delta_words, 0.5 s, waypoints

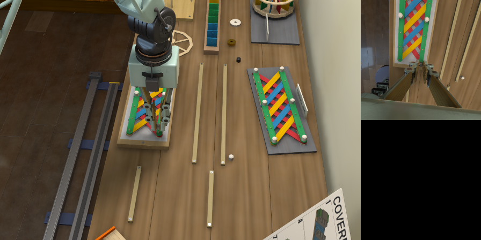R -67 1002 936, 1 100 -1, 100 -1 -8, 12. Camera 1079, 0 73 69, 100 0 0

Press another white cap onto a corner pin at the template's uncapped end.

R down 6 tipaway 1 close 12
